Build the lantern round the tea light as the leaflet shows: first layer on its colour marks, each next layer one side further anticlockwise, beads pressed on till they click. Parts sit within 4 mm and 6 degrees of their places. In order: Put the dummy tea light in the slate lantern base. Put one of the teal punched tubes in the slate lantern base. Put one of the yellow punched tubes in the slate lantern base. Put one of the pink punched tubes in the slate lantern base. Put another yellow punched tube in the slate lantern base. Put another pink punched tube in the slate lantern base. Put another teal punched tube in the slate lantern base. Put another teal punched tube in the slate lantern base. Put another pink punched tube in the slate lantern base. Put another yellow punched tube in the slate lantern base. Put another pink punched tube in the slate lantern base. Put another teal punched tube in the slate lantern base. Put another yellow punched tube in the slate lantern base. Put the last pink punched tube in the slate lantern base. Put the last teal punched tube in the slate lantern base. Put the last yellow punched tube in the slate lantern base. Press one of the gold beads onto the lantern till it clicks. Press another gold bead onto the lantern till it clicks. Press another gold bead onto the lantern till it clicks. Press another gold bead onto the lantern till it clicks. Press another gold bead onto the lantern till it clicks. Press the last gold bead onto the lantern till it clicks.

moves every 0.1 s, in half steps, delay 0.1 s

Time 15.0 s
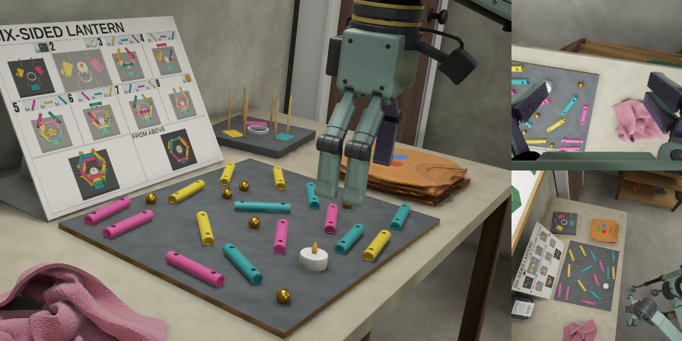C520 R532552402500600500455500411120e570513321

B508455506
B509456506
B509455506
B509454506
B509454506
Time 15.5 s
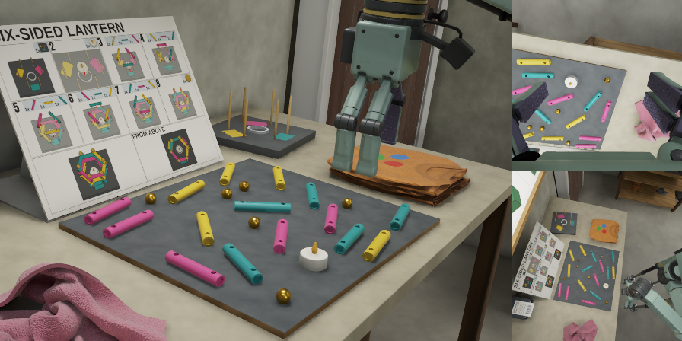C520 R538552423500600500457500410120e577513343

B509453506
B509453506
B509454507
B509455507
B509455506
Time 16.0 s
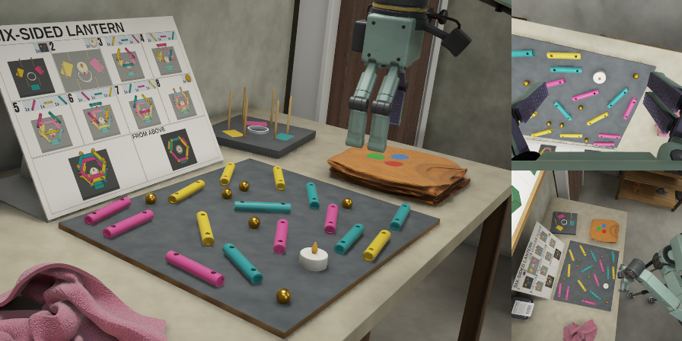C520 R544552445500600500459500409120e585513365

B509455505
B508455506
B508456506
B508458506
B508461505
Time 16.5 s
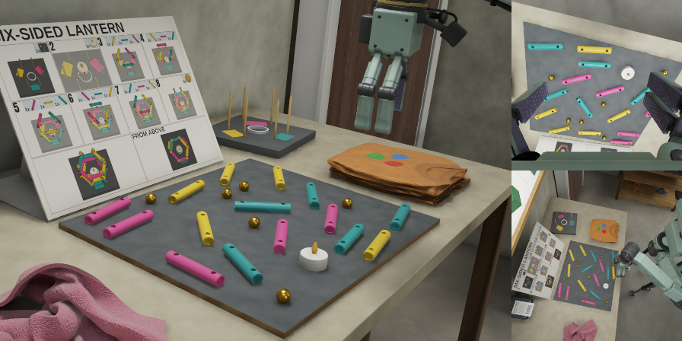C520 R548552463500600500461500408120e592513387

B508461505
B507462505
B506464505
B506466505
B506468504
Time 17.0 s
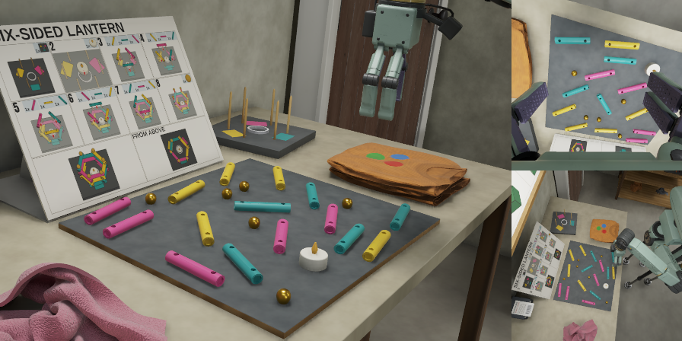C520 R553552483500600500463500407120e597513406

B506470504
B506473504
B505475503
B504477503
B504480503
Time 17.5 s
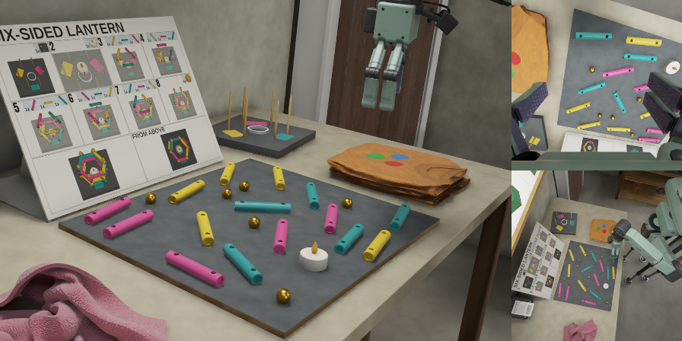C520 R555552496500600500464500407120e601513420

B503482503
B503485502
B502488501
B502490501
B501493501
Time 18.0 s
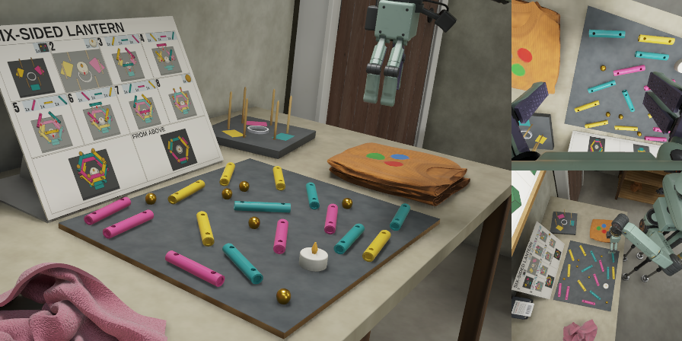C520 R556552503500600500465500407120e603513428

B501496501
hold
hold
hold
hold
R495504489500496500460
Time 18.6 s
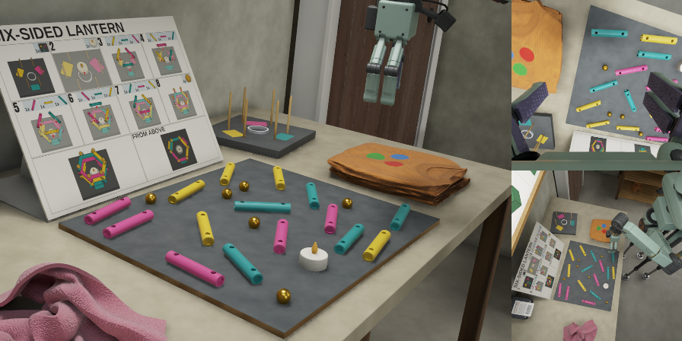C520 R557552505500600500465500406120e603513430

R487512471500492500460
R474522447500486500460
R462530425500482500460e530528477
R456534415500478500460e533528477
R454536408500476500460e532526481
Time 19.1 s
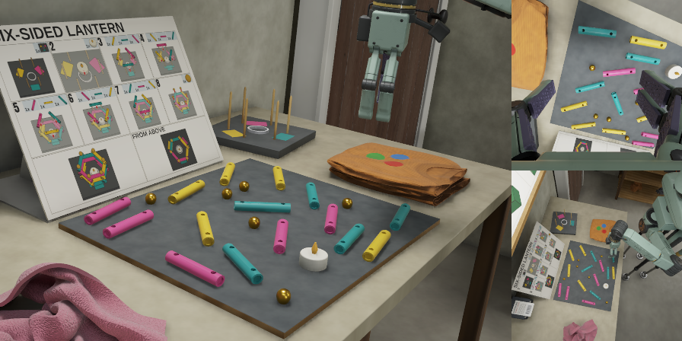C520 R552557494500600500474500404102e608517427

R453538407499476501463
R452538405499476501500
R453538407499476501500
R453538407499474501500
R453542407499474501500
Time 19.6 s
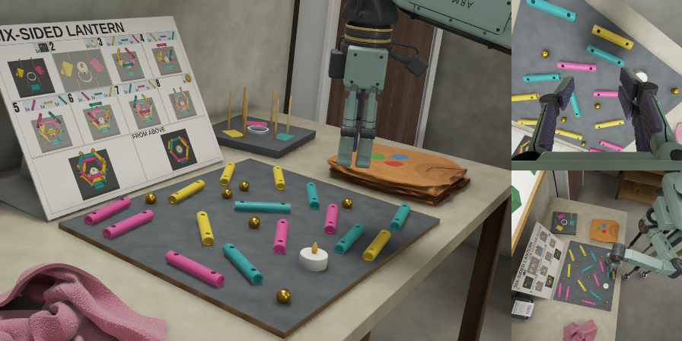C520 R539566470501600501495501400056e614525422

R457548414499478501500
R462560425499482501500
R470566443499486501500
R482558467499490501500
R492542486
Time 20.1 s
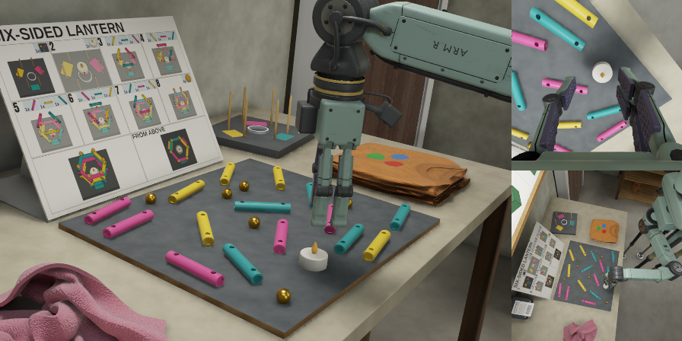C520 R529581448501600501514501401056e614533421

R497520497
hold
hold
hold
R501518504
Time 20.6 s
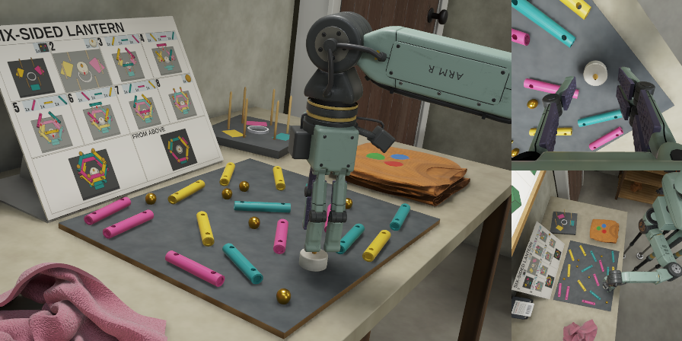C520 R528586447500600500516500401056e614536420

R501534504500500500487
R503540503
R501532501
R500518500
hold
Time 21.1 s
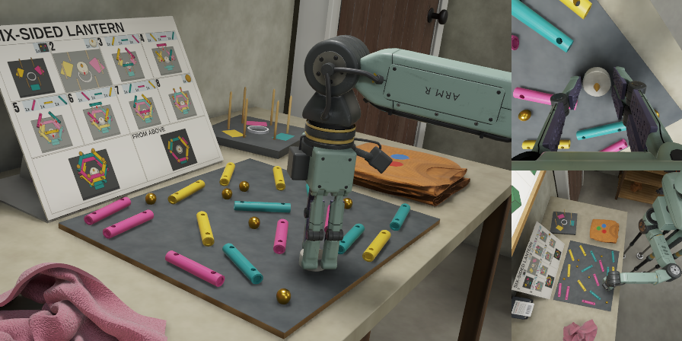C520 R528594447500600500516500401043e614540420

hold
R500500500500500500490
hold
hold
hold
hold
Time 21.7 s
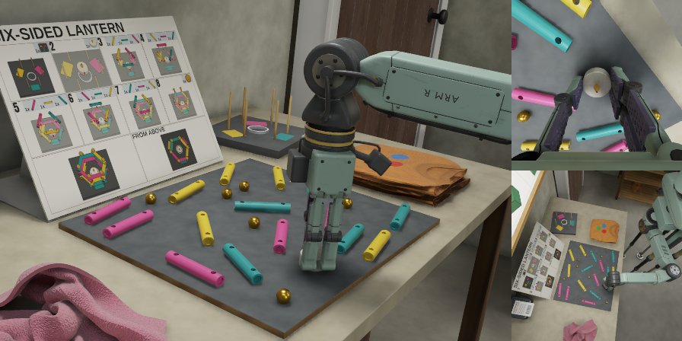C520 R528594447500600500516500401036e614540420

hold
R500484500500500500497
R500468503
R498440513
R495424527
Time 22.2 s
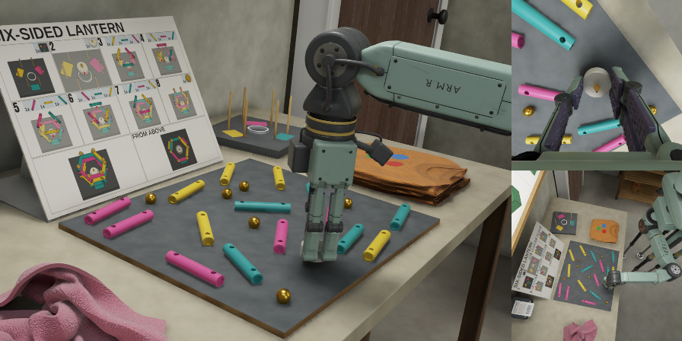C520 R528590448500600500516500401036e614538420

R493422554
R489440579500502500500
R489462596
R487478603500502500500
R486488607e441476531
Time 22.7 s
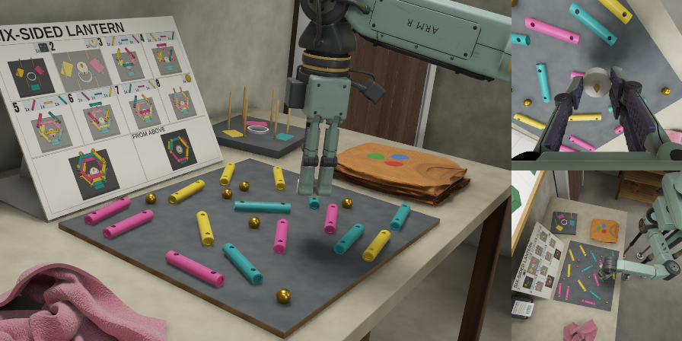C520 R526574466500600500515500401036e606529424

R484490609501502499500
R486490607501502499500
R486490610500502500500
R486492607500502500500
R486490607
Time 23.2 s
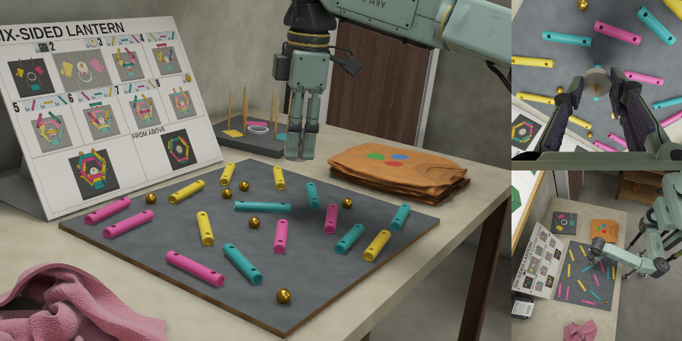C520 R522571495500600499513499401035e589523433

R486490604501502501500
R486490607501504501500
R486490607
R486490607
R486492607501502501500
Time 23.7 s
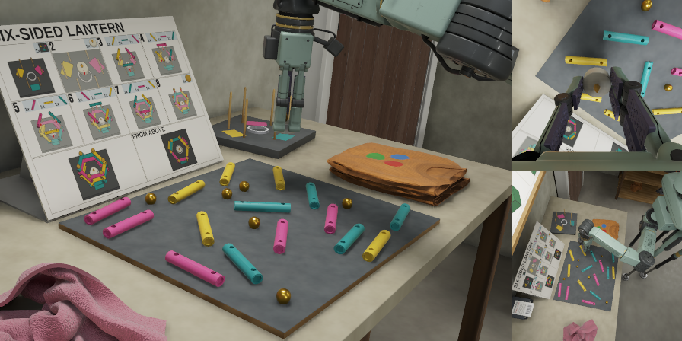C520 R518569524500600500511499401035e572519449

R486492604
R486490607500502500500
R486490610500504500500
R487492606e465490588
R486490607e469492593
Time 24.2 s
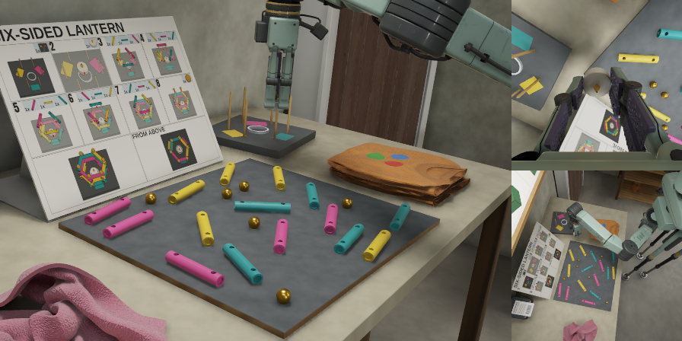C520 R514566553501600499509499400035e558517472

R486490607501502501500e473496597
R484490609
R486490607501502501500
R486492604501502501500
R486500601
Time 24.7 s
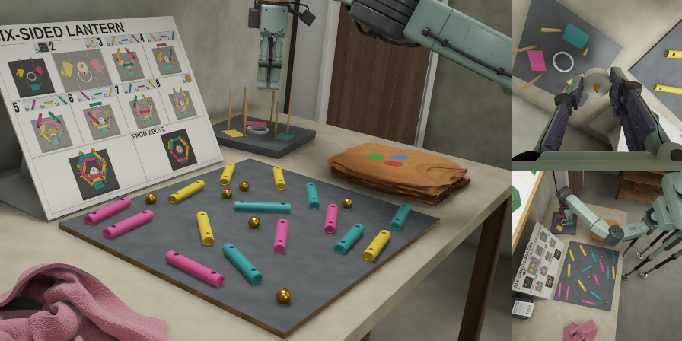C520 R510563581501600500508500400035e551516499

R488508592501502501500
R491518561
R494522531
R496516510
R499506501
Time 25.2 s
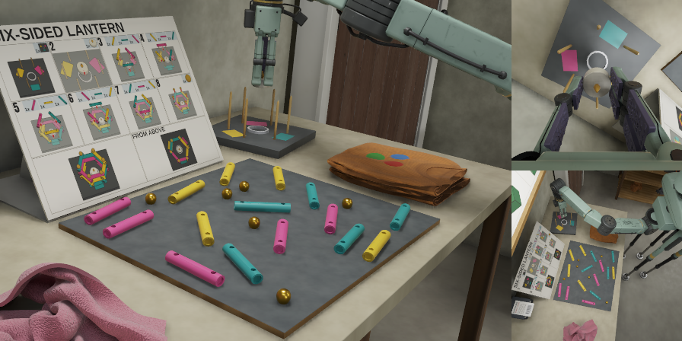C520 R508566598500600500507500400035e551520520

hold
hold
hold
hold
R501510499
R503526497500502500500
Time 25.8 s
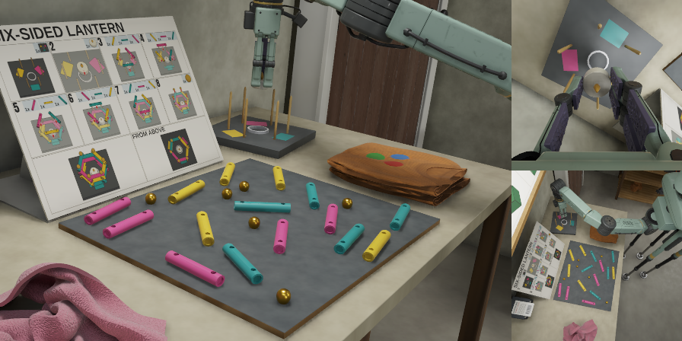C520 R508567598500600500507500400035e551520520

R503548497
R503564497
R501572499
R501570499
R500556500
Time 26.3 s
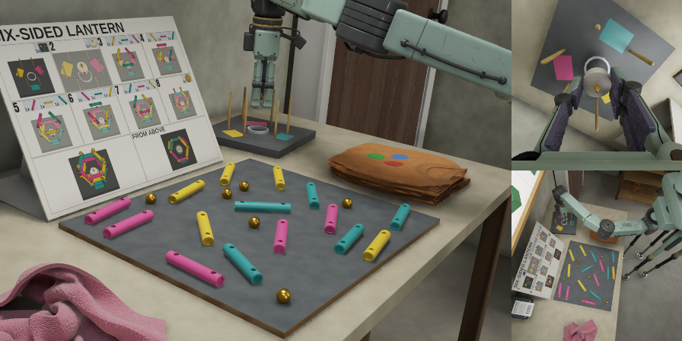C520 R509580598500600500506500400035e548526517

R500542500
R500528500
R500520500
hold
hold
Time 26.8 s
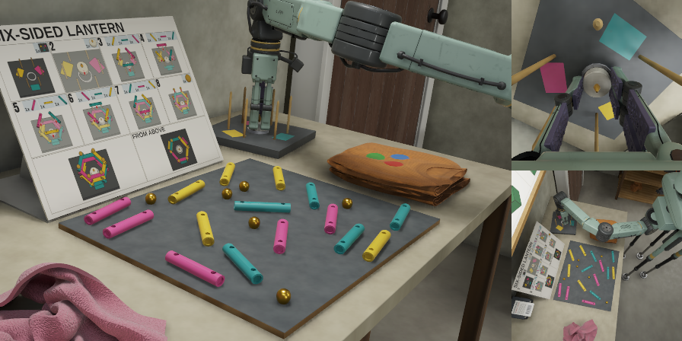C520 R509591598500600500506500400035e547531516

hold
hold
R500500500500500500510
hold
hold
hold
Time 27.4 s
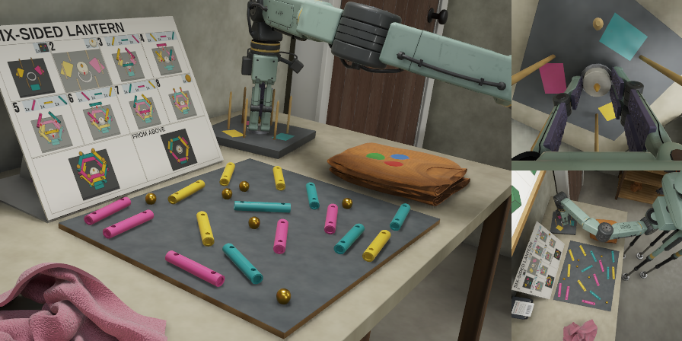C520 R509591598500600500506500400041e547531516

R500498500
R500486500
R500468500
R500438500
R500414500500500500486
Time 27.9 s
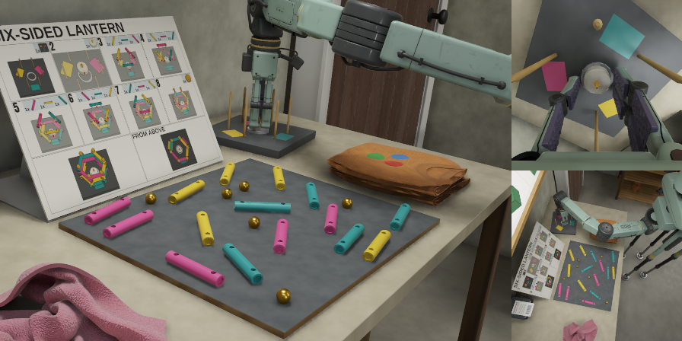C520 R509588598500600500506500400046e548530516

R503410497
R507420490500498500500
R518440467499490499500
R531460440499482499500
R542484419500476500500
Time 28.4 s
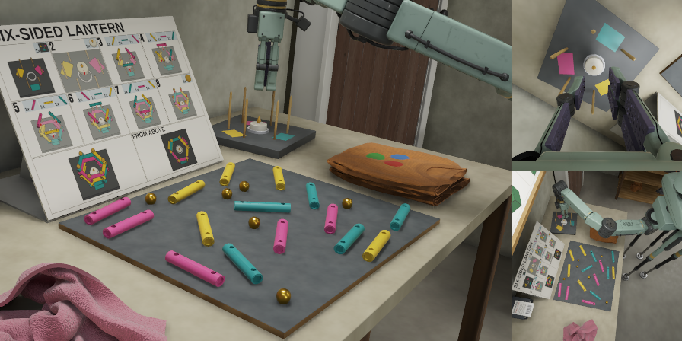C520 R511567595500600500509500400032e550520514

R549498406500472500500e516472386
R553508402499470499500
R555512401499468499500e520500390
R553512402500470497500e520520393
R554512400500470497500e530514395
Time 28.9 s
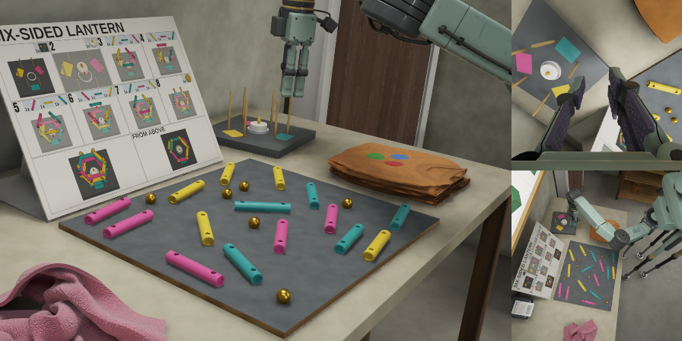C520 R524566571499600500533500406032e554514487

R553512402500470497500
R555512401499470499500
R553512402499470499500
R553512402500470497500
R553512402500470497500
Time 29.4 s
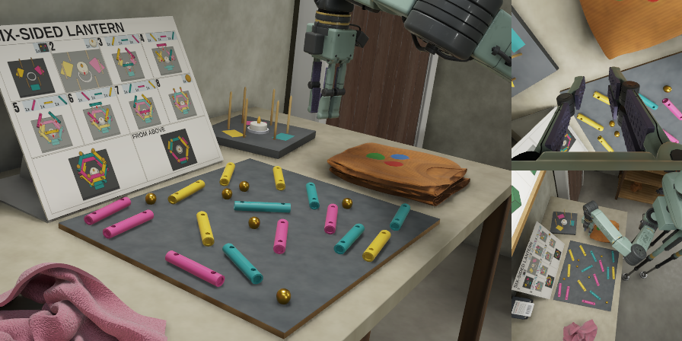C520 R538569545499600500557501418032e566515459

R553512402499470499500
R555512404499470499500
R553512402500470497500
R553510402500470497500
R553512402499470499500
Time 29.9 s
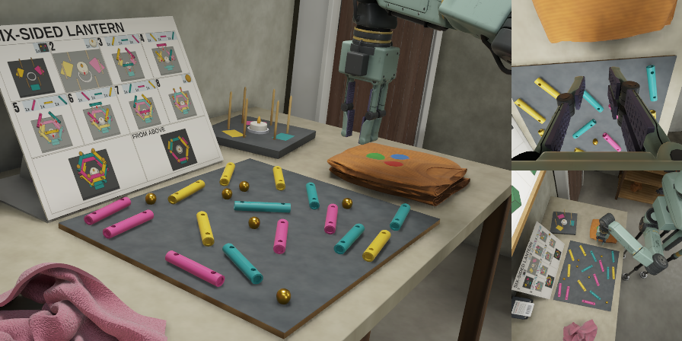C520 R552572519499600500577501437032e588517436

R553520402499470499500
R549530409499472499500
R539548427499478499500e597526463
R528560448500484500500e577514479
R515554472e543508490
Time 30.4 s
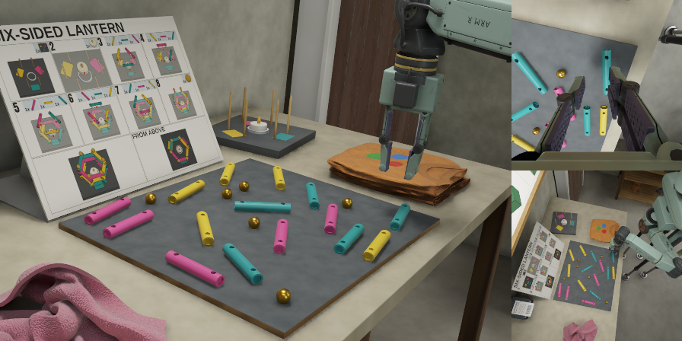C520 R565579495500600500591500458032e617524422

R506540489499496499500
R501522499
R500506500500500500500
hold
hold
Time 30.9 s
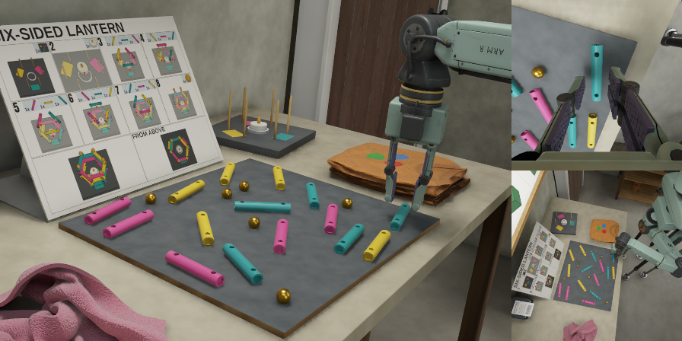C520 R567588492500600500592500462032e622526420

R500518500
R500534500500500500492
R500538500
R500530500
R501518501
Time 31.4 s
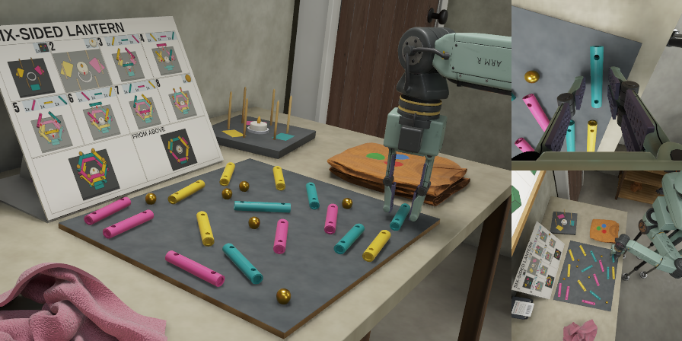C520 R567594492500600500592500462028e622529420

hold
hold
R499498499500500500489
hold
R500500500
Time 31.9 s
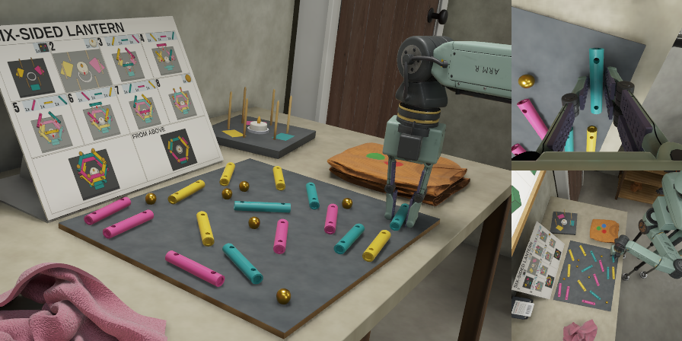C520 R567596492500600500592500462020e622530420

hold
hold
R500500500500500500496
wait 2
R500486500
R499466501
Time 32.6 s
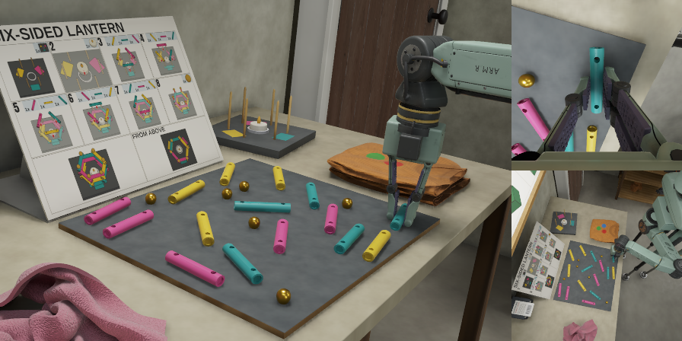C520 R567596492500600500592500462016e622530420

R496436510
R490416521
R478420546500502500500
R468434571
R458454592
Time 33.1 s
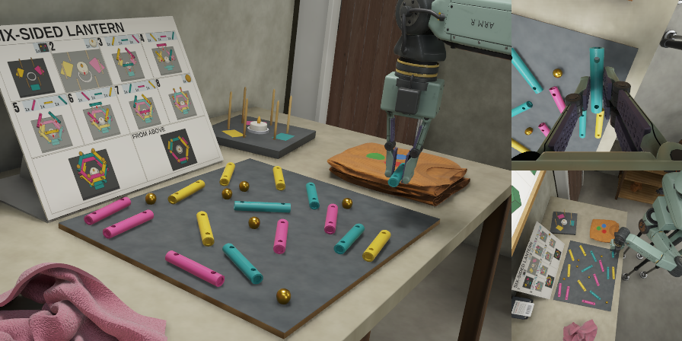C520 R564578499500600500592500461016e617521423

R455476598501502499500e378488555
R452486603e375500563
R452490603501504501500e379512570
R453488602e390512576
R453488605501502501500e403504584
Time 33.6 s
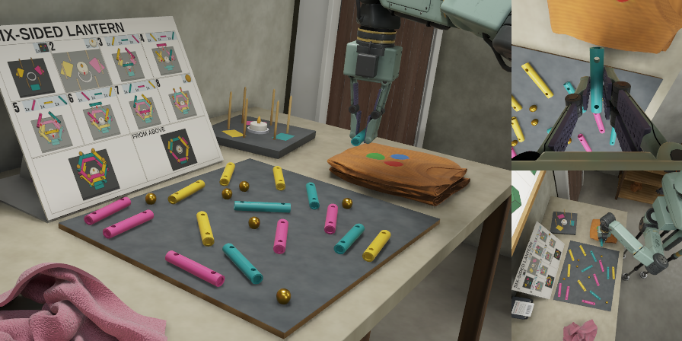C520 R552572525500600500591499459016e586516439

R452490603500502500500
R452490601
R452488603501502501500
R453490602
R452490603501504501500
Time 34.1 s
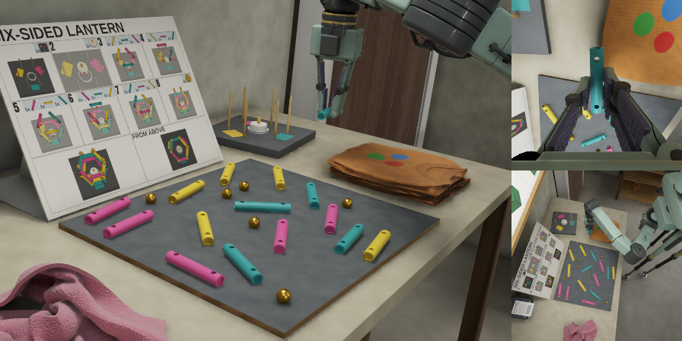C520 R539569553501600500591499458016e564515463

R452490603
R451488602
R452490601501502504500
R455498595
R458506589501502501500
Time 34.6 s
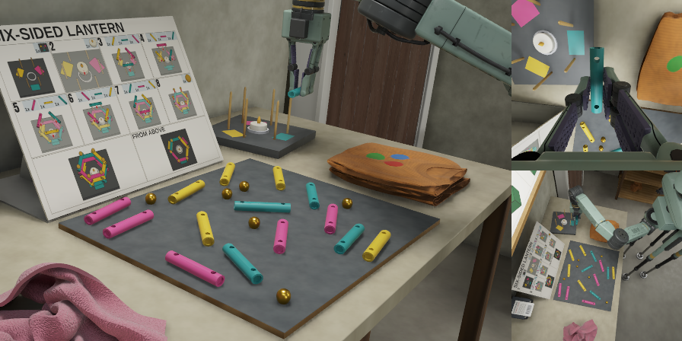C520 R527566580501600499590499456016e553514491

R469516560
R482522528
R491516508
hold
hold
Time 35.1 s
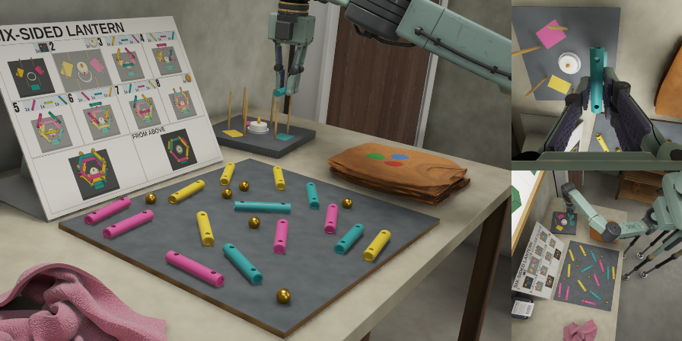C520 R521569591500600500589500455016e551517506

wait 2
R500500500
R500502500
R500506500
R500512500
R500518500
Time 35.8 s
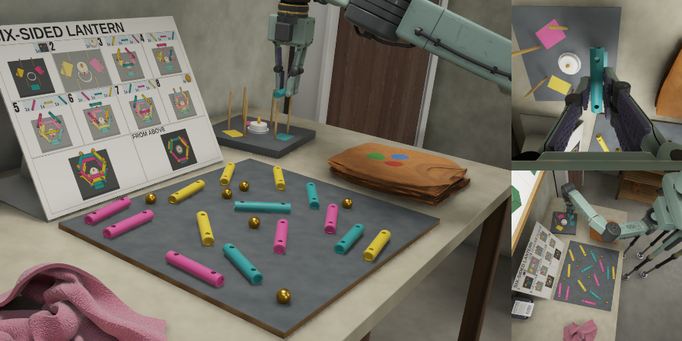C520 R521570591500600500589500455016e550518506

R499522499
R499526499
R500538500
R501556501
R500572500
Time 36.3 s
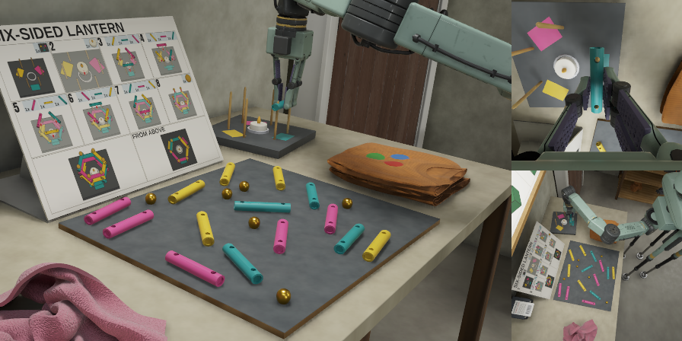C520 R521578591500600500589500455016e549521505

R500574500
R500560500
R500534500
R500514500
hold
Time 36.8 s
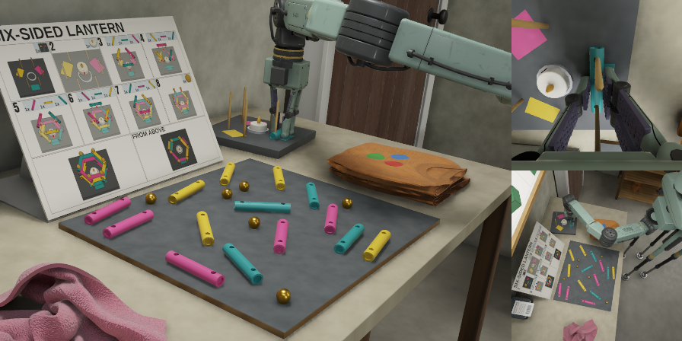C520 R521593591500600500589500455016e547528505

hold
hold
R500500500500500500510
R500500500500500500509
hold
hold
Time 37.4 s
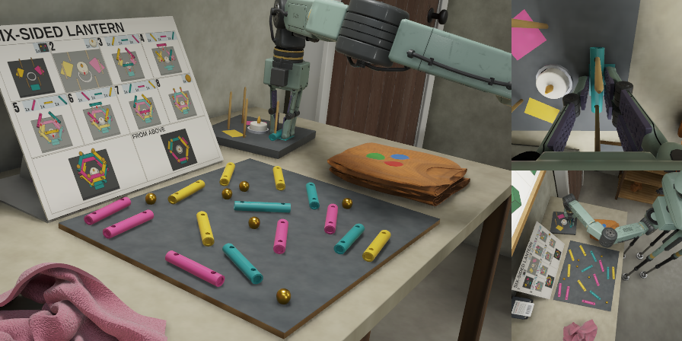C520 R521593591500600500589500455024e547528505

R500492500
R500478500
R500452500
R500424500
R501408499500500500507
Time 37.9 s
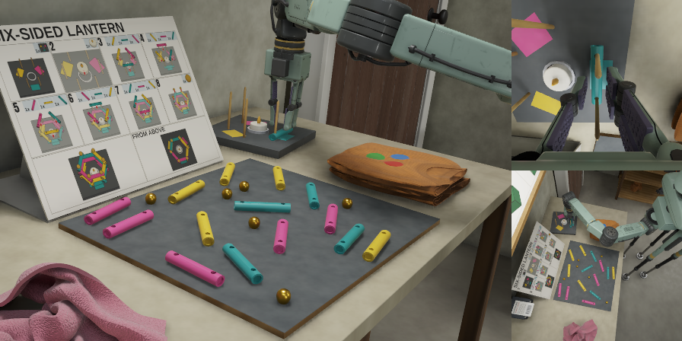C520 R521586591500600500589500455025e548526505

R500406497
R505422482
R511444456
R516468427
R521488406
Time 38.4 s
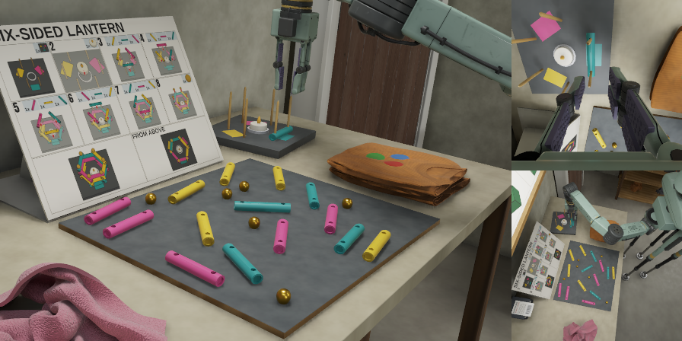C520 R523566585500600500589500455032e551516501

R525502393
R525508393
R525510393
R525512393
R527512392
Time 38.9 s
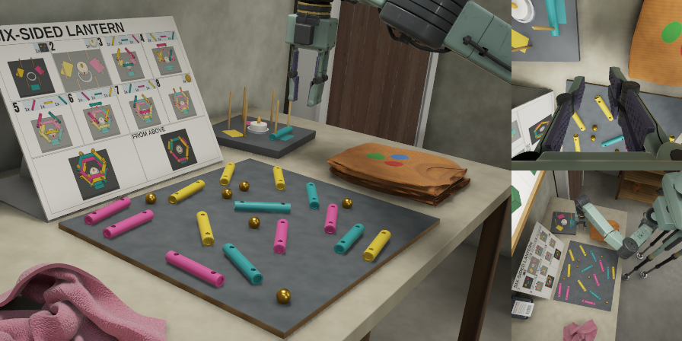C520 R530567557500600500589501455032e558514474

R527510392
R527510392
R524512392
R525512390
R525510393e578512423
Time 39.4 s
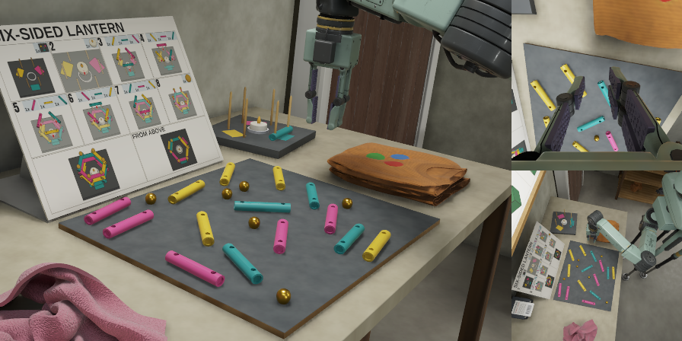C520 R537569528500600500589500455032e573518449

R527510389e585518424
R525510393500498500500
R525512393
R527512392
R525510390
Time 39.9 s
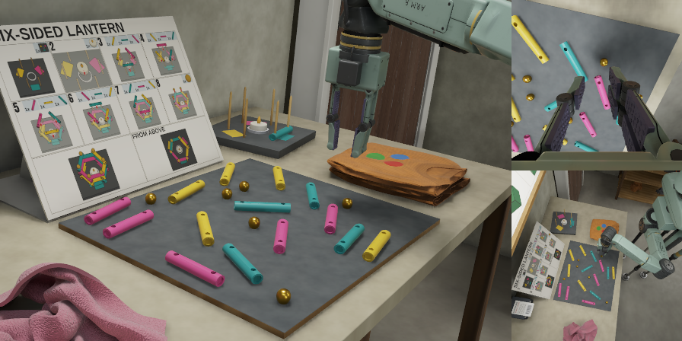C520 R544572499499600501590501456032e596524429

R525510390e599506464
R525514393e603490474
R525520396e591506480
R522536407e573526483
R516556430
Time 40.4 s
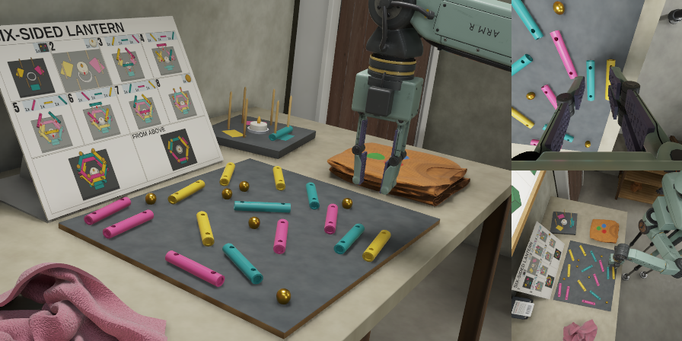C520 R551576471500600501590501456032e622528420

R511562456
R505550479
R500530494497500500500
hold
hold
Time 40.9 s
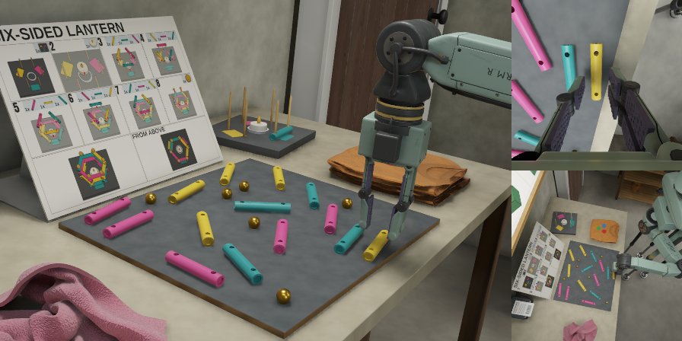C520 R553589462500600500590500456032e631536417

hold
hold
R500516503
R501534504500500500491
R501538501
R500530500
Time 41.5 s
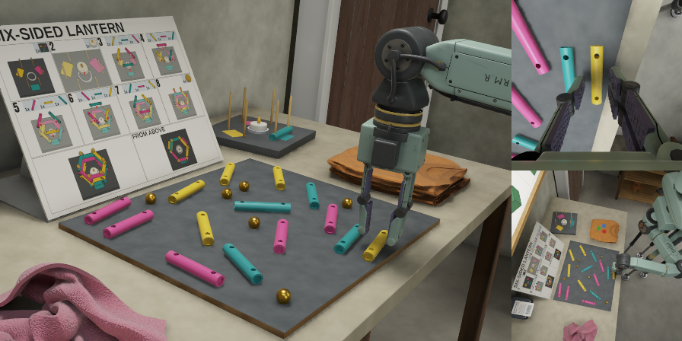C520 R553592463500600500590500456032e630538417

R500516500
hold
hold
R500500500500500500490
hold
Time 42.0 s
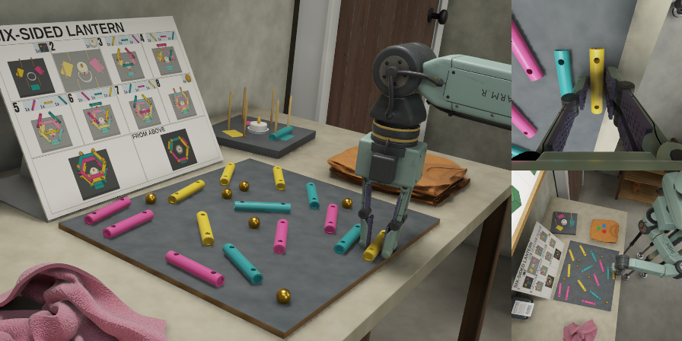C520 R553596463500600500590500456023e630540417

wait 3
R500500500500500500496
hold
hold
R500486500
R500468500500498500500
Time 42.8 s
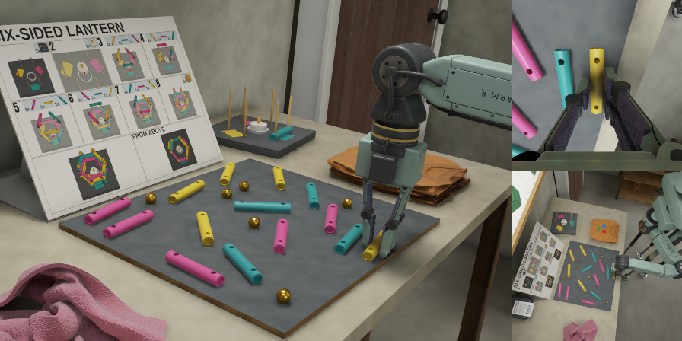C520 R553596463500600500590500456016e630540417

R498440507
R492420518500496500500
R481420541500490500500
R471434566501484499500
R462456585501480499500
